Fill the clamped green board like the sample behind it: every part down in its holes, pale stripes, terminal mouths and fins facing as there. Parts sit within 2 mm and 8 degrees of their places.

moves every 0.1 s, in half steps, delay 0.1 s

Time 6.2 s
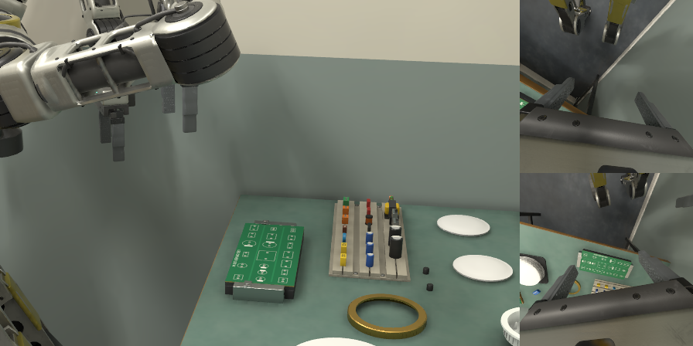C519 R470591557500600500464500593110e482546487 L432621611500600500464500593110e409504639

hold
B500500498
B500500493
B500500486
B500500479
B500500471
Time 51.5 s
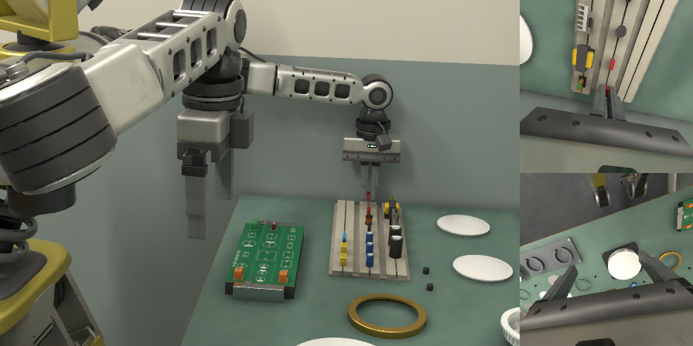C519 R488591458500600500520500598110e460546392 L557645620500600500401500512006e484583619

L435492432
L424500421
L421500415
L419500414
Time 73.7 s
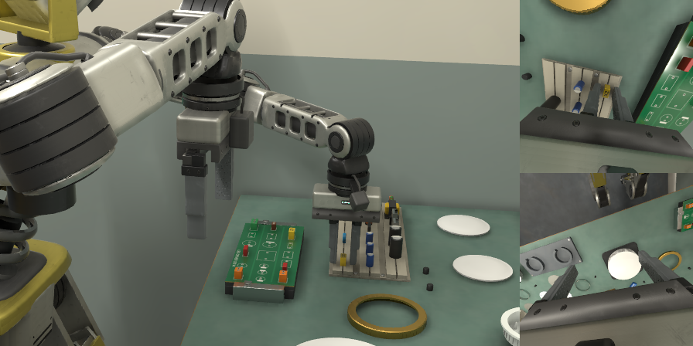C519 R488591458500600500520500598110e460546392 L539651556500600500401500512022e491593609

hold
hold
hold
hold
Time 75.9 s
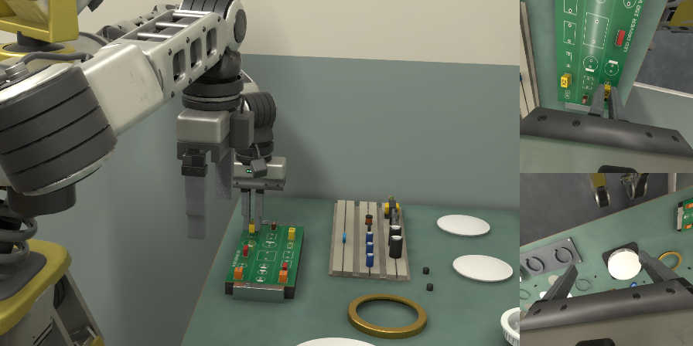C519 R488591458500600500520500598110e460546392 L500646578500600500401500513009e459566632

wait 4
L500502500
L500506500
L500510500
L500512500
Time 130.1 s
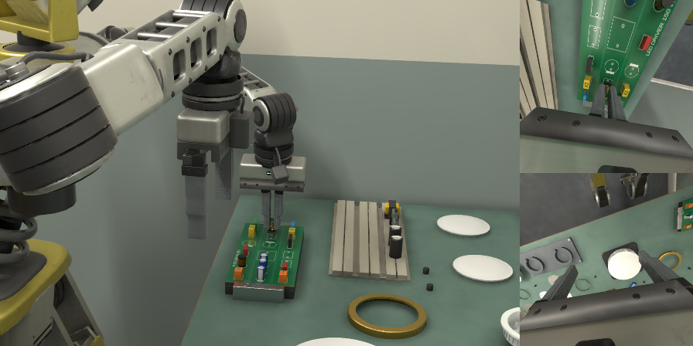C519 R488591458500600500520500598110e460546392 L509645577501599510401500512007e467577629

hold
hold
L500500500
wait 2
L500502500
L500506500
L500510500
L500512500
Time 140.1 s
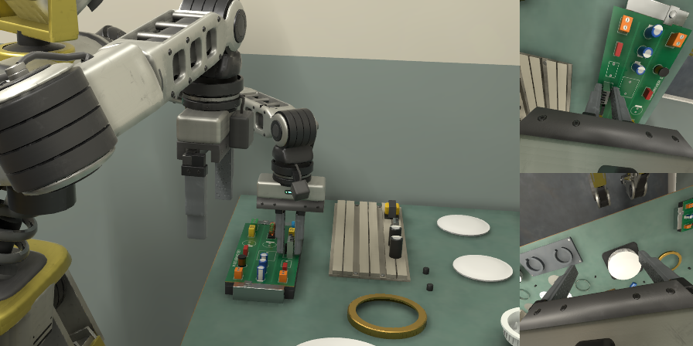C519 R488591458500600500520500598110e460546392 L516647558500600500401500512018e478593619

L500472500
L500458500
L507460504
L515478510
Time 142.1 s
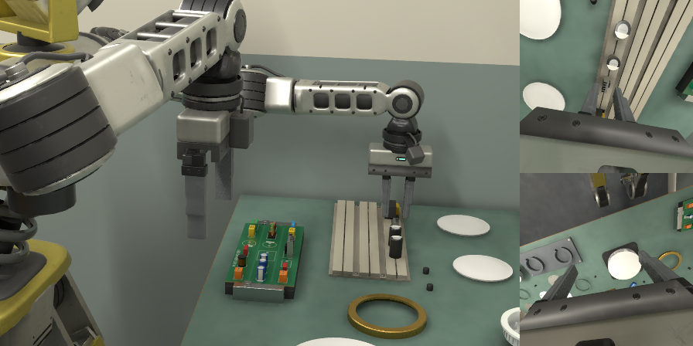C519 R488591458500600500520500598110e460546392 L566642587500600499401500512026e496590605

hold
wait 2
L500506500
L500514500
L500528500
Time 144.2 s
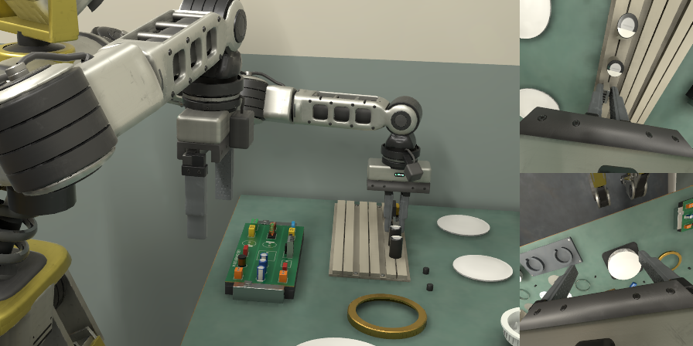C519 R488591458500600500520500598110e460546392 L566648587500600500401500512013e496593604

L490436493
L475442483
L455462468
L437482452
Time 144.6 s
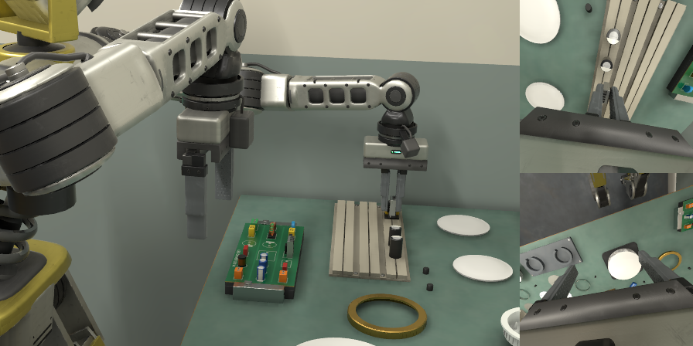C519 R488591458500600500520500598110e460546392 L560637583501600500401501512013e493590608

L423494441e468498531
L415500438
L412500435
L412502435
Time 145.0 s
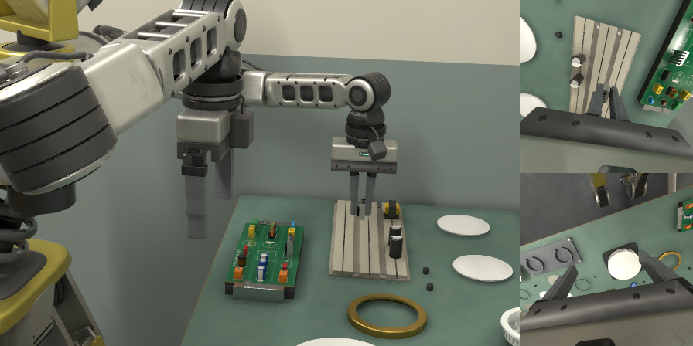C519 R488591458500600500520500598110e460546392 L543636570501600500401501512013e486590614

L412502435
L412502435
L416500436
L426500444
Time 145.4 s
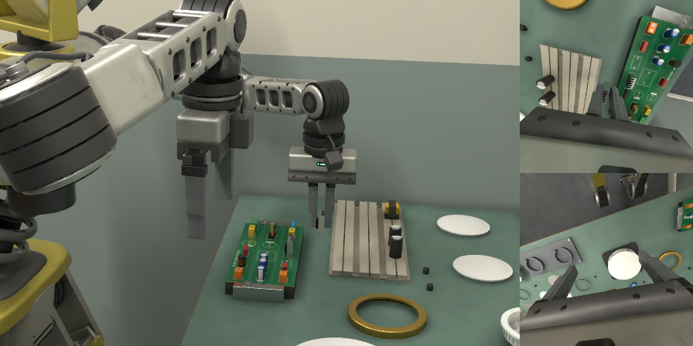C519 R488591458500600500520500598110e460546392 L524636556501600500401501512013e484592615

L439502454
L458512468
L479522481
L493532493
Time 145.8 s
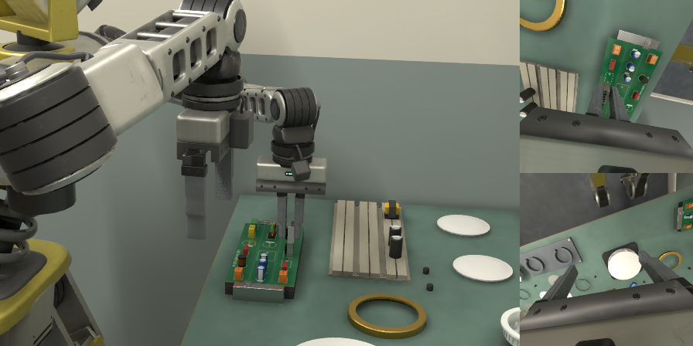C519 R488591458500600500520500598110e460546392 L515638549500600500401500512013e485595614

L499540499
L501532501
L500520500
L500508500
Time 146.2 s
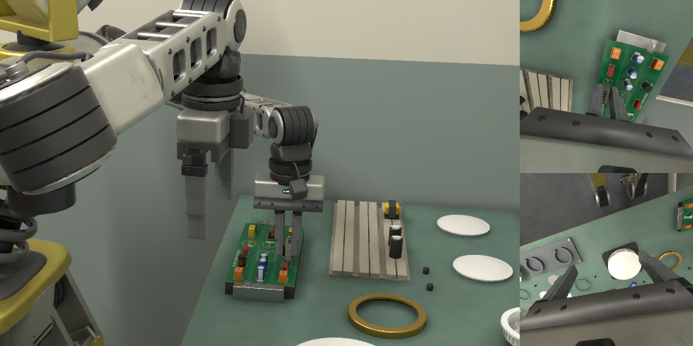C519 R488591458500600500520500598110e460546392 L515645549500600500401500512013e483597613

hold
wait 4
L500502500
L500506500
L499510501
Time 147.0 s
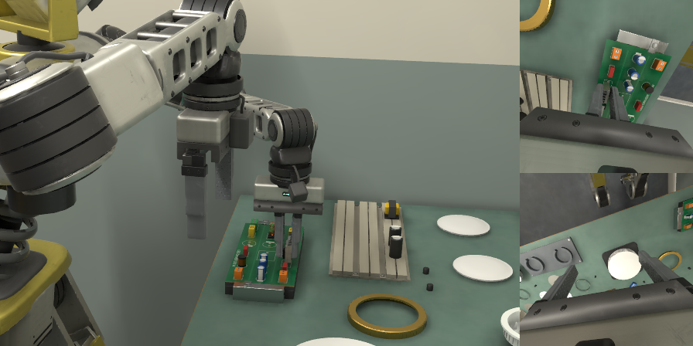C519 R488591458500600500520500598110e460546392 L515646549500600500401500512013e483597613

L500512503
L501510501
L500506500
hold
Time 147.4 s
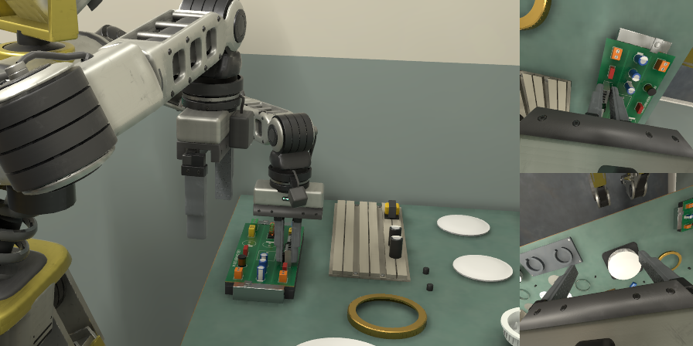C519 R488591458500600500520500598110e460546392 L514647549500600500401500512013e483598614

hold
L500500500
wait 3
L500500500500500500510
L500500500500500500505
L500498500
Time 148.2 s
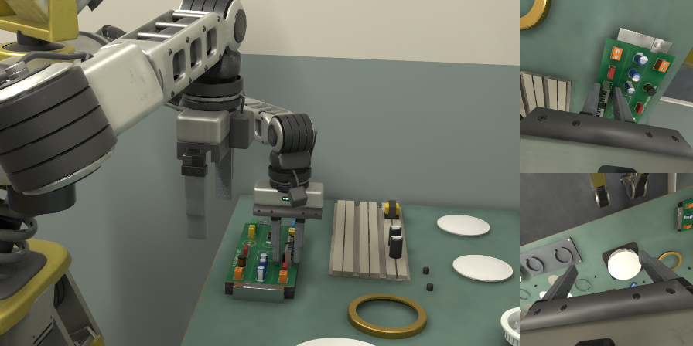C519 R488591458500600500520500598110e460546392 L514647549500600500401500512018e482598614

L500490500
L500478500
L501462501
L503458503
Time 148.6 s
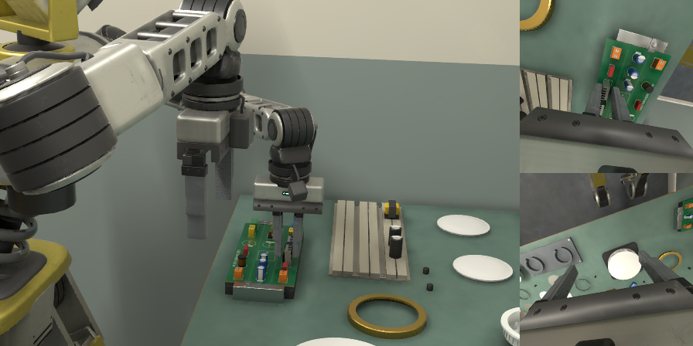C519 R488591458500600500520500598110e460546392 L515643549500600500401500512018e483597614

L511470512
L521490524
L539498543
L556500560
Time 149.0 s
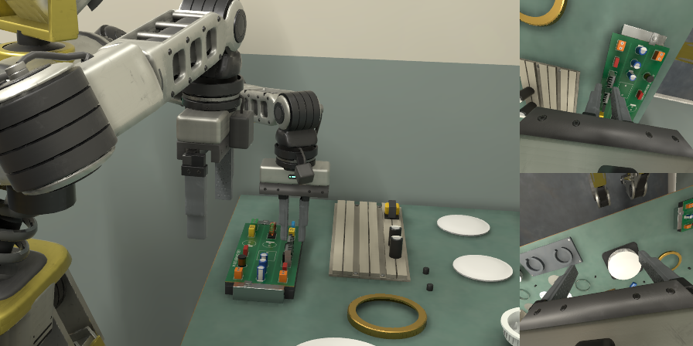C519 R488591458500600500520500598110e460546392 L519639554500600500401500512018e483593616

L567500575
L572500580500500500522
L574500582
L572500580
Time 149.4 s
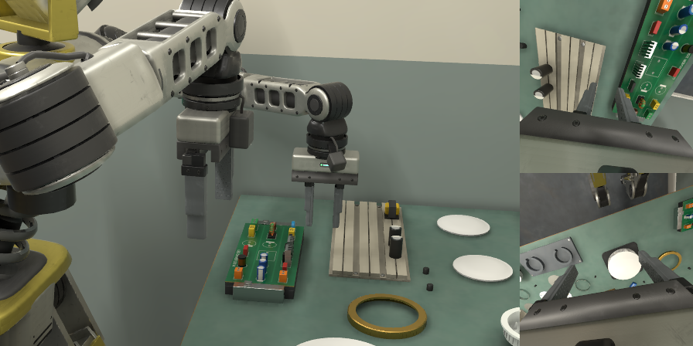C519 R488591458500600500520500598110e460546392 L534639571500600499401500512040e481589619

L571500582
L574500582
L574500582
L572500580
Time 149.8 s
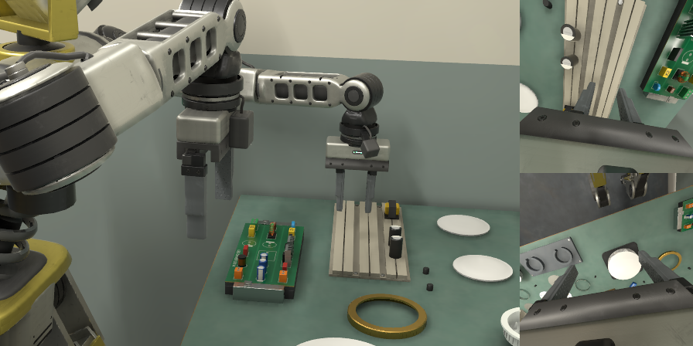C519 R488591458500600500520500598110e460546392 L550639589499600499401500512040e484589617

L572500580
L571502576
L561510566
L547518552
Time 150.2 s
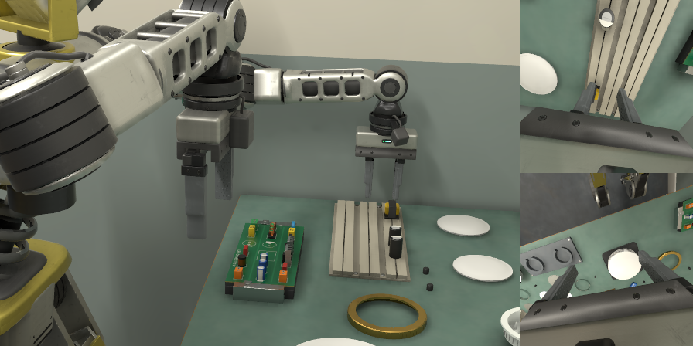C519 R488591458500600500520500598110e460546392 L564640605499600499401500512040e493588609

L531520532
L515516516
L504510504
hold
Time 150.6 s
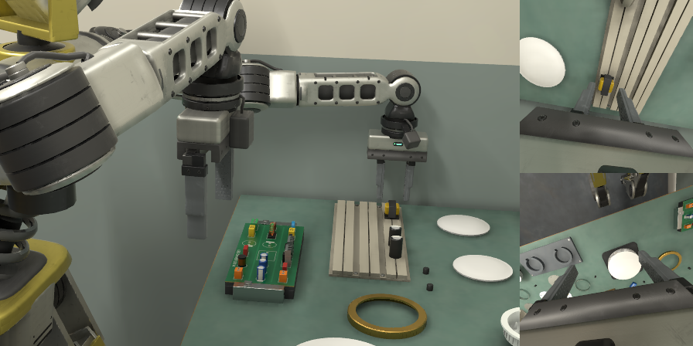C519 R488591458500600500520500598110e460546392 L568643610500600499401500512040e497588605

L501500499
hold
hold
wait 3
L499506501
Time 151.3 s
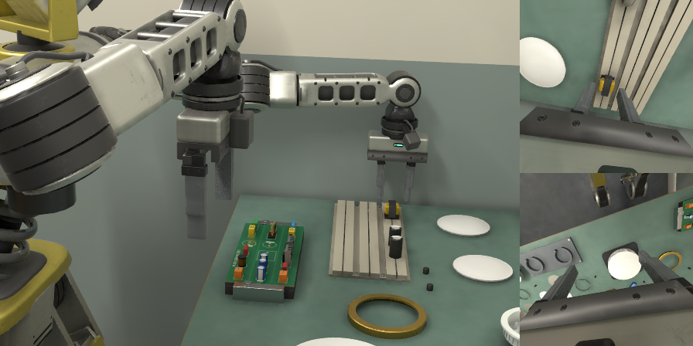C519 R488591458500600500520500598110e460546392 L569643610500600500401500512040e497588605

L499512501500502500500
L499520501
L500528500
L500524500
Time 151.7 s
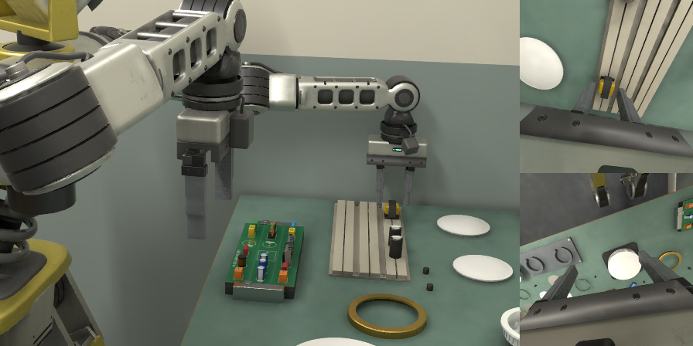C519 R488591458500600500520500598110e460546392 L568647610500600500401500513040e497590605

L500516500
hold
hold
L501500499500500500460
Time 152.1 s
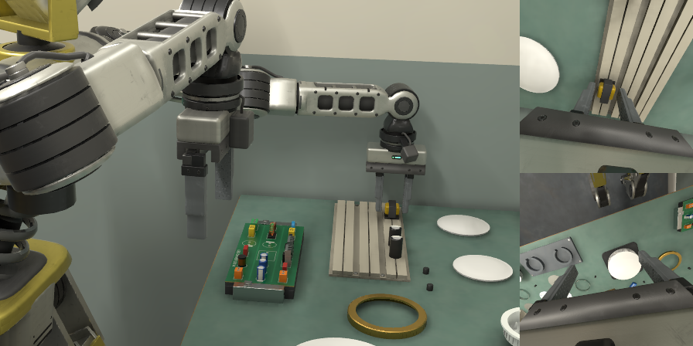C519 R488591458500600500520500598110e460546392 L568649610500600500401500513040e497590604

hold
hold
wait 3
L500488500
L496472499
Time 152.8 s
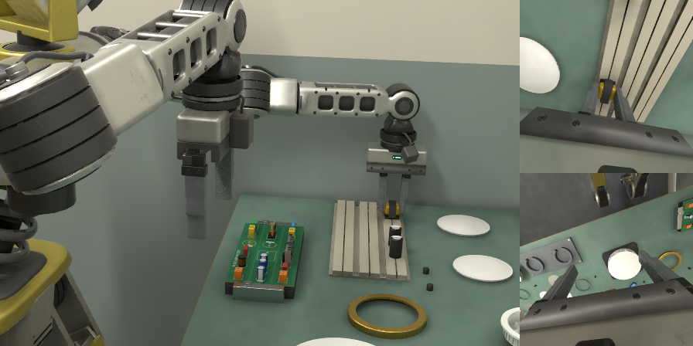C519 R488591458500600500520500598110e460546392 L568648610500600500401500513027e497590604

L486448488e481480529
L471432475
L448444455
L427468439
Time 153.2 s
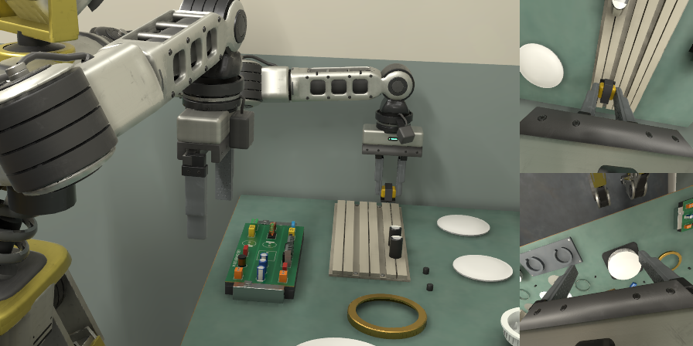C519 R488591458500600500520500598110e460546392 L562637604500600500401500513027e491587612

L418486429
L412496426
L411500422
L411500422
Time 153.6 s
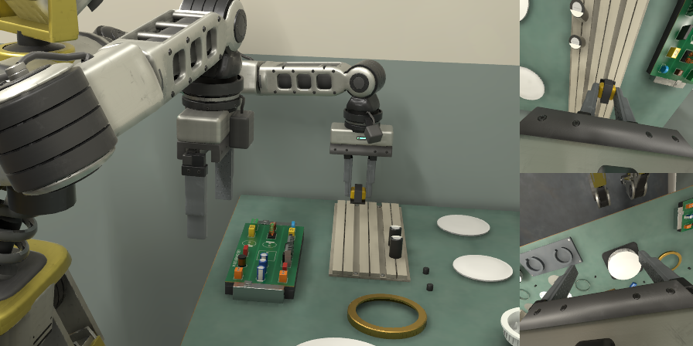C519 R488591458500600500520500598110e460546392 L544635589500600500401500513027e479586621

L412500424
L412500424
L412500424
L412500424
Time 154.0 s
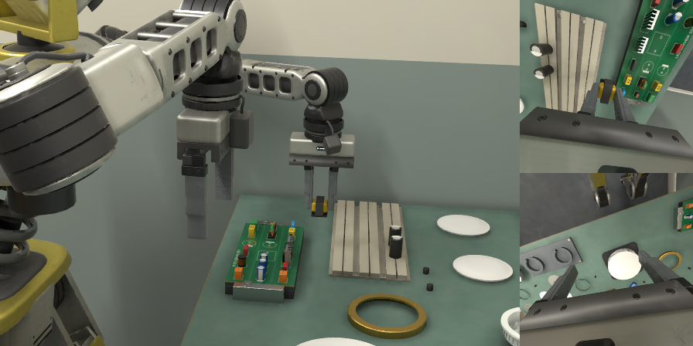C519 R488591458500600500520500598110e460546392 L525635572500600500401500513027e475584624

L415500426
L422502431e510512490
L440508447
L461516465500498500500
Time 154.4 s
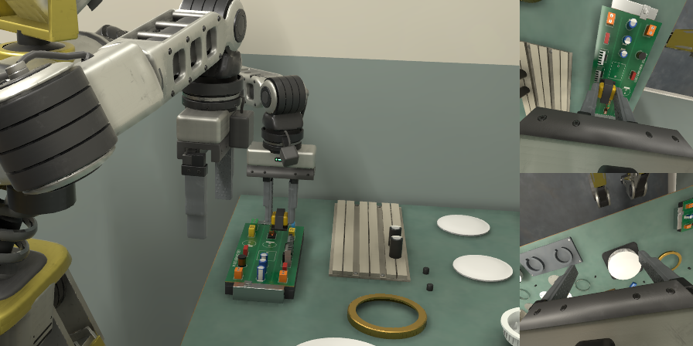C519 R488591458500600500520500598110e460545392 L509635559500600500401500513027e476587623

L479532481
L493542493
L499536499
L500522500
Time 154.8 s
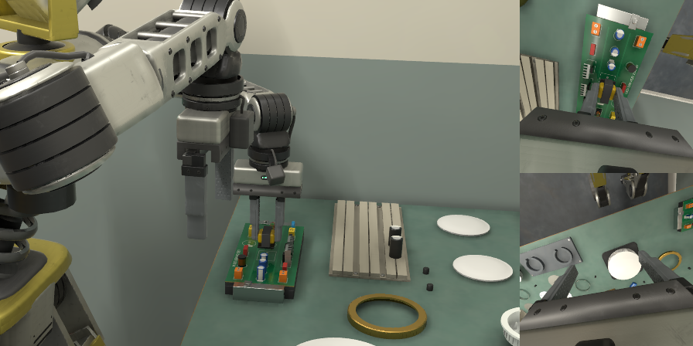C519 R488591458500600500520500598110e460545392 L506643556500600500401500512027e476590622

hold
L501502501
hold
hold
hold
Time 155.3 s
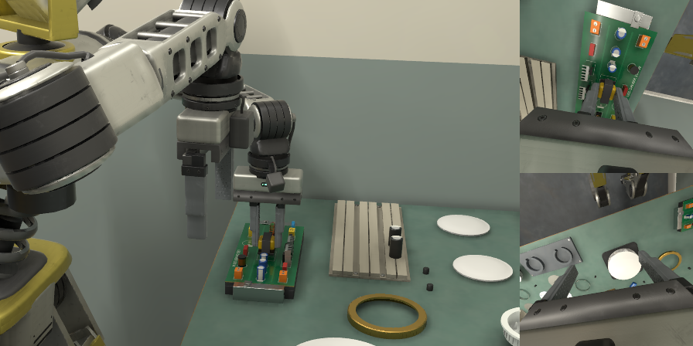C519 R488591458500600500520500598110e460545392 L506644556500600500401500512027e475590622

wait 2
L500502500
L500506500
L499508499
L499510499
L500508500
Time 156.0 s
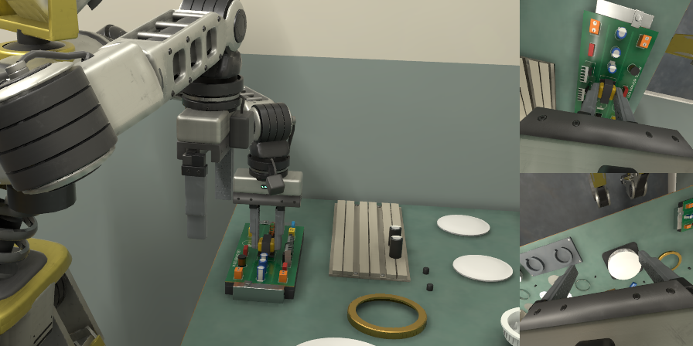C519 R488591458500600500520500598110e460545392 L506646556500600500401500512027e475591621

hold
hold
L500502500500500500510
L500502500500500500505
hold
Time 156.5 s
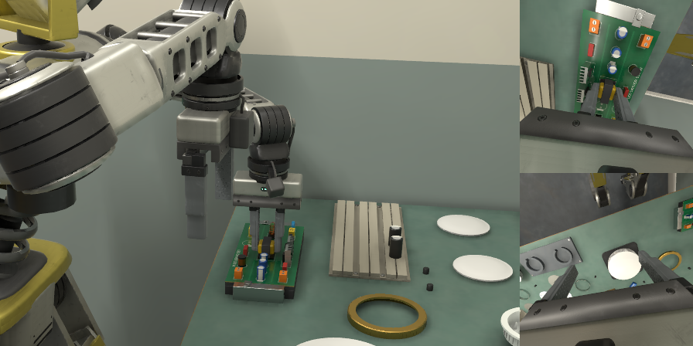C519 R488591458500600500520500598110e460545392 L506646556500600500401500512036e475591621

hold
L500498500
L500488500
L500476500
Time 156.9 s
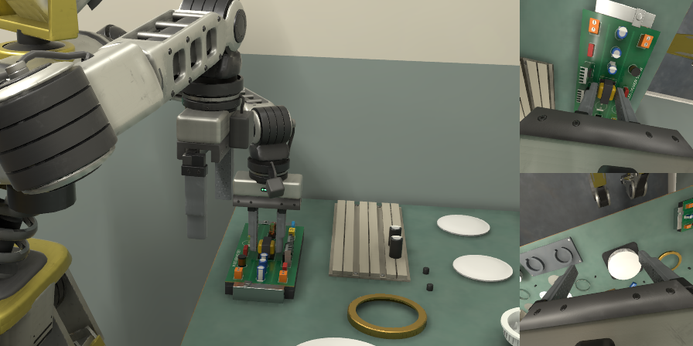C519 R488591458500600500520500598110e460545392 L506645556500600500401500512032e475591621

L503466500
L507464502
L523478506
L541492513
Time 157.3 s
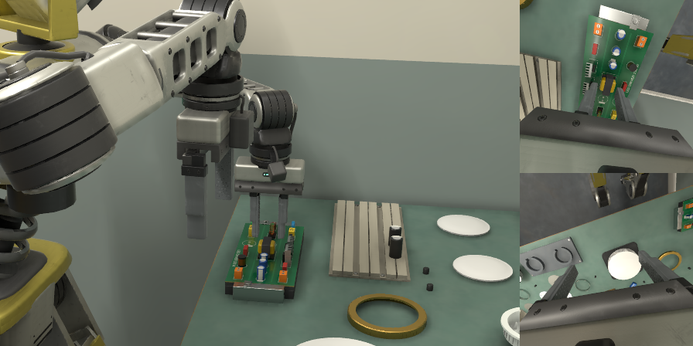C519 R488591458500600500520500598110e460545392 L508639557500600500401500512032e476589621

L566500522
L587500530500500500503
L601500533
L604500533
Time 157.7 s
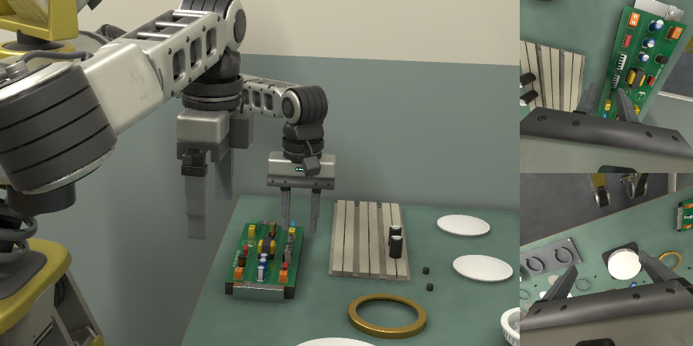C519 R488591458500600500520500598110e460545392 L526639563500600500401500512035e481591618

L604500536
L604500536
L605500534
L601502533
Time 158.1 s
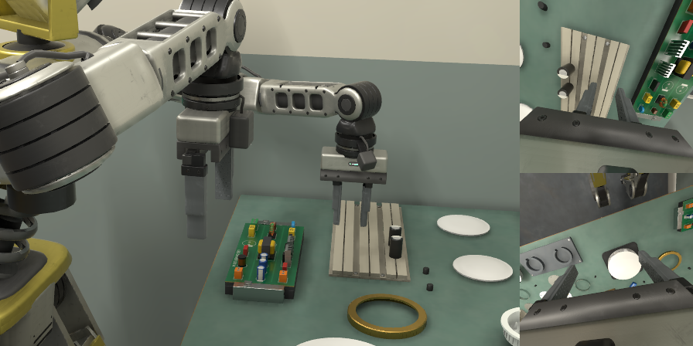C519 R488591458500600500520500598110e460545392 L548639570499600500401499512035e489593611

L587504530
L570506524
L545510515
L524512507
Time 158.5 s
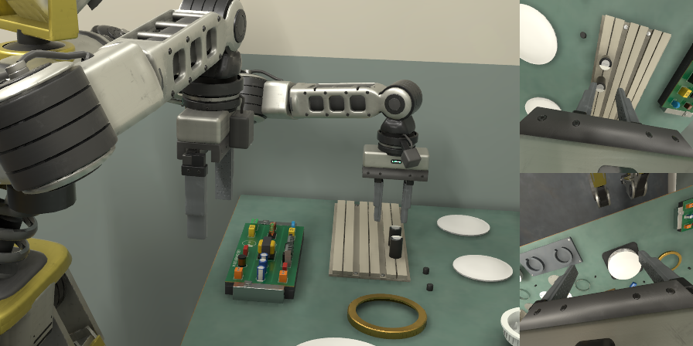C519 R488591458500600500520500598110e460545392 L563640575499600500401499512035e497592602

L508510503
L503504500
hold
hold
hold
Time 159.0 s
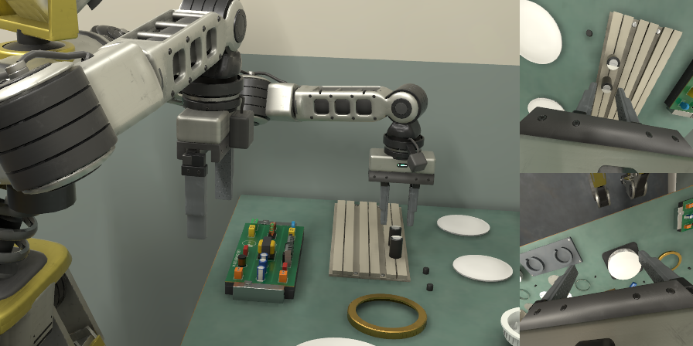C519 R488591458500600500520500598110e460545392 L564641575500600500401500512035e497593602

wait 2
L499504501
L499510501
L499520501e500500503
L500526500
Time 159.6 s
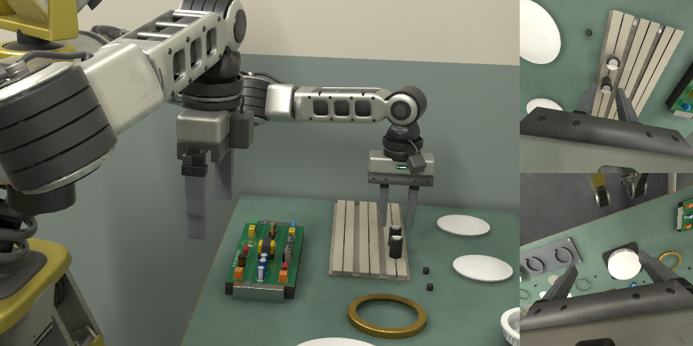C519 R488591458500600500520500598110e460546392 L564644576500600500401500512035e497593602

L500522500
L500514500
L500506500
hold
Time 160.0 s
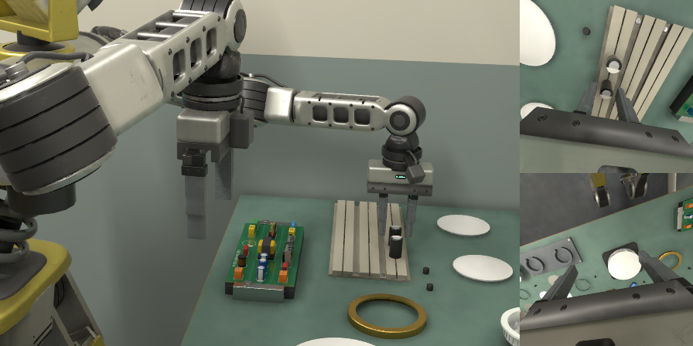C519 R488591458500600500520500598110e460546392 L564647576500600500401500512035e497594602

L500500500500500500465
hold
hold
hold
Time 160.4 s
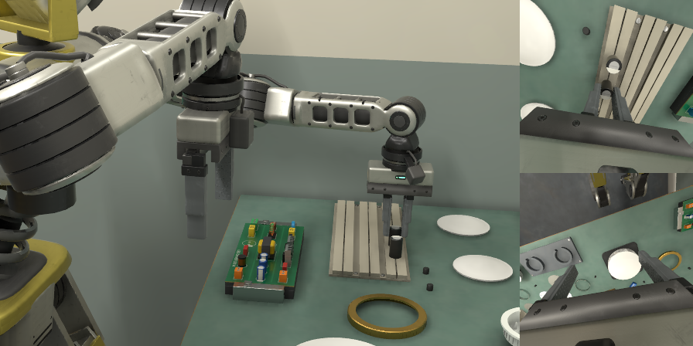C519 R488591458500600500520500598110e460546392 L564647576500600500401500512020e497594602

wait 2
L500490500
L496476499
L483454497
L465440495
L438452493
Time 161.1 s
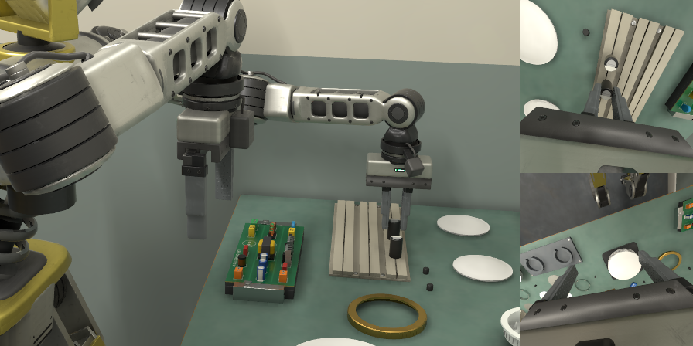C519 R488591458500600500520500598110e460546392 L562640575501600500401500512020e495591605

L414476489
L397492486
L390498484
L387502484
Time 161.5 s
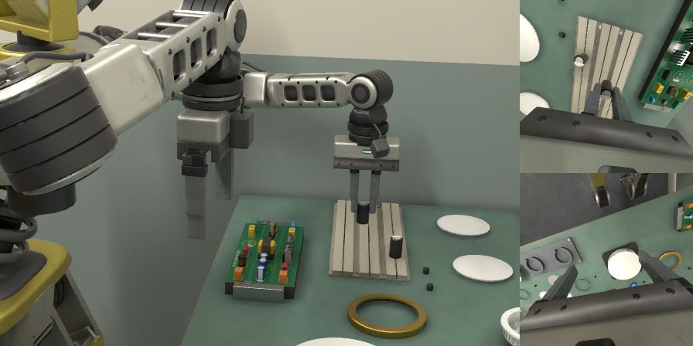C519 R488591458500600500520500598110e460546392 L543635573501600501401501512020e484589617

L387502484e441466548
L389502485e447454543
L396502487e450454537
L415504487
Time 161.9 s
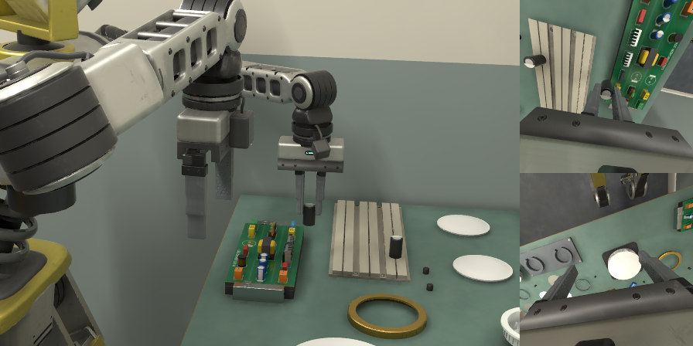C519 R488591458500600500520500598110e460546392 L519635570501600501401501512020e472581626

L439508489
L468522495
L486534500
L497530500
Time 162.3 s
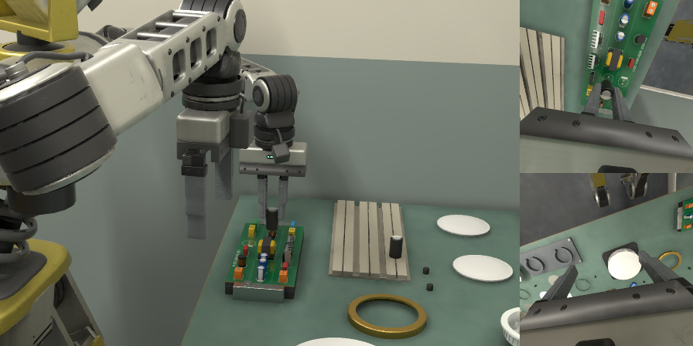C519 R488591458500600500520500598110e460546392 L508638568500600500401500512020e468578628

L500520500
L500510500
hold
hold
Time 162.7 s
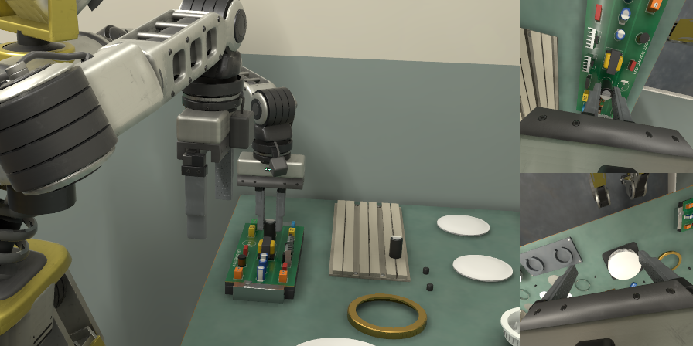C519 R488591458500600500520500598110e460546392 L508642568500600500401500512020e468579628

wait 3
L500502500
L499506499
L499510499
L501512499
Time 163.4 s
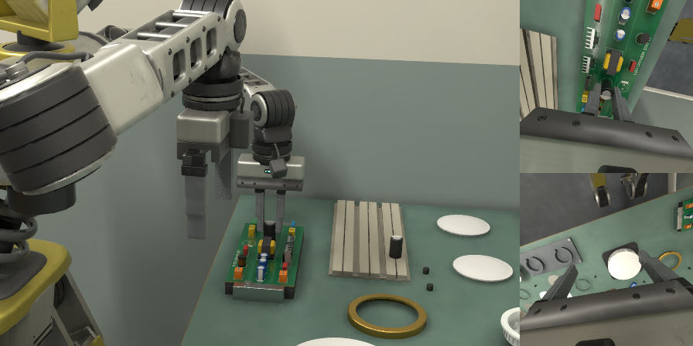C519 R488591458500600500520500598110e460546392 L507643568500600500401500512020e468580628

L501510499
L500500500
hold
hold
